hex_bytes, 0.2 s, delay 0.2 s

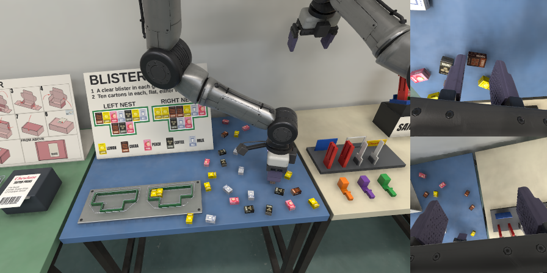R 302 252 743, -2 93 37, 100 0 6, 94. L 174 540 481, 0 100 0, 24 0 97, 35. Base. Camera 576, -4 63 78, 100 6 0

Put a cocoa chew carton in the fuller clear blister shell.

8008008008008008000008077E182E800800800A1A800800800
